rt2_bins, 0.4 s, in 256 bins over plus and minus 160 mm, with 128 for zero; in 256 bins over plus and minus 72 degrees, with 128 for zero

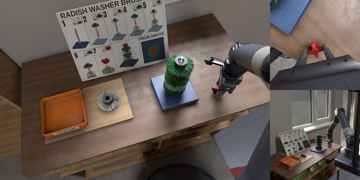R 500 -179 29, 0 0 -100, 91 -42 0, 53. Base. Camera 191 171 718, 47 -1 -88, -14 -99 -6

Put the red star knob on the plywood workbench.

0 128 128 126 127 127 127 163 128 128 128
